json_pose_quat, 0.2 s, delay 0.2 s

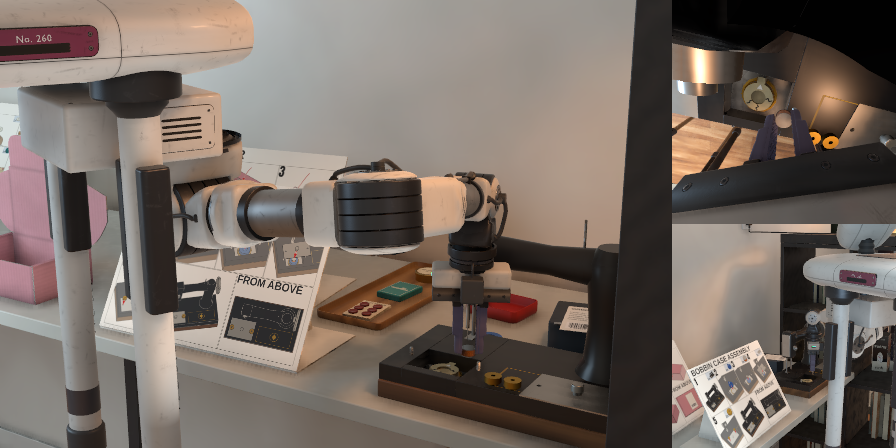R 602 -147 944, 0 0 -100, 81 -59 0, 19. Base. Camera -306 -1258 1505, 50 82 -26, 85 -52 0
{"arm": {"position": [0.602, -0.147, 0.944], "rotation": [0.002, -0.892, -0.453, 0.000], "gripper": 0.019}, "base": [0.000, 0.000, 0.000]}

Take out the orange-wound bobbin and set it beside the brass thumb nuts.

{"arm": {"position": [0.639, -0.201, 0.931], "rotation": [-0.001, -0.929, -0.371, -0.003], "gripper": 0.000}}
